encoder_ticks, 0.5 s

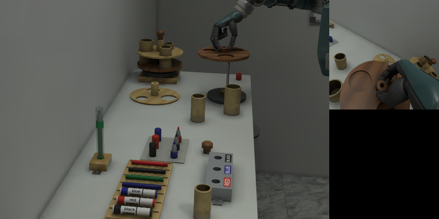R joints 85 60 -79 116 -97 57 -145, 508 -96 207, -12 25 -96, 89 45 1, 22, tips 15 26 124, 24 62 126, 6 62 125, -10 43 56, -22 42 51. Torso joints 716. Base. Camera -294 1729 723, 46 -81 -36, -86 -50 2
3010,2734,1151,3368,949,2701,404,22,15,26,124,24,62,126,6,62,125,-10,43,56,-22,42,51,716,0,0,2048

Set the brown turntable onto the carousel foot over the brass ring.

2987,2783,1158,3372,1007,2688,302,7,17,46,118,22,53,122,6,53,122,-10,43,56,-21,41,51,716,0,0,2048
